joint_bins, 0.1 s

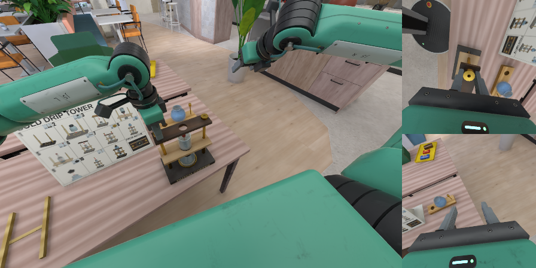R joints 143 69 -120 130 -104 73 65, 538 -331 1147, 71 -4 -71, -6 -100 0, 60. L joints 93 21 -76 115 -81 102 -161, 440 15 1033, 1 0 -100, 97 23 1, 27. Torso joints 575. Base. Camera 127 -27 1362, 61 -21 -77, -33 -94 0

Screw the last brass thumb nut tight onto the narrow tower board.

128 128 128 128 128 128 128 139 128 128 128 128 128 128 131 50 128 128 128 128
